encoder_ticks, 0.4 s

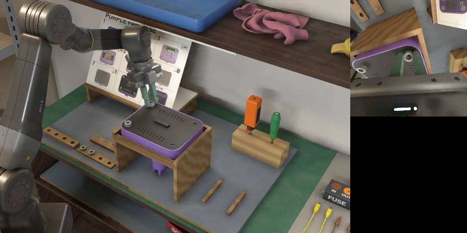R joints 28 44 71 -15 72 117, 498 -361 1013, -20 -17 -96, 65 -76 0, 20. Torso joints 482. Camera -757 -458 1908, 79 1 -61, 1 -100 -1
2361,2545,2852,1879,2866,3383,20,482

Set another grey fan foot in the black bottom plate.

2413,2522,2854,2017,2824,3281,10,482
